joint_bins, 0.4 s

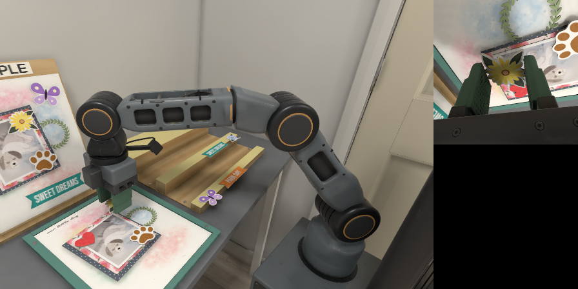R joints -49 35 61 0 84 -47, 421 411 60, 0 0 -100, -99 -10 0, 41. Torso joints 192. Base. Camera 6 596 416, 57 -69 -45, -74 -66 8

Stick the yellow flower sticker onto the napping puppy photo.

125 137 132 128 115 130 100 128 128 128 128
